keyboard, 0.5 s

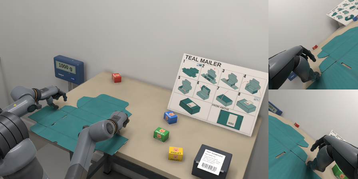R -28 772 1070, 21 85 49, 33 -53 78, 20, tips 16 21 123, 26 72 125, 6 44 75, -13 41 66. L -336 771 1254, 34 85 40, -54 52 -66, 22, tips 16 -20 124, 26 -72 125, 6 -44 75, -13 -40 67. Base. Camera 801, 2 48 88, 100 -5 0

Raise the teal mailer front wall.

R> a35 r28 s26 i1 q4 z5 thumb 0 5 0 L> d34 r26 s17 k2 e14 j6 z19 thumb -1 7 -1 index 1 -9 0
